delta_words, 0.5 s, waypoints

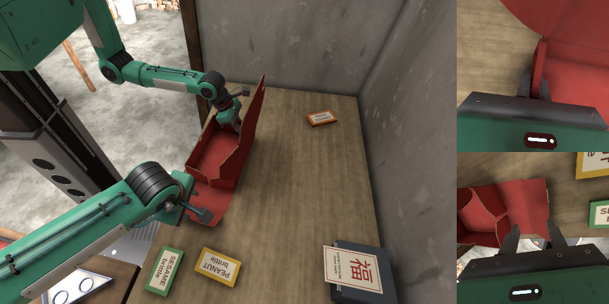R -117 540 264, 12 94 30, -32 33 -89, 50. L 32 610 588, 48 86 -16, -32 0 -95, 10. Base. Camera 633, -3 78 63, 100 3 0

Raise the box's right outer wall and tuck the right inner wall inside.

R right 6 down 35 away 11 tipaway 5 tipright 2 L down 8 tipright 1 close 1 B500500500
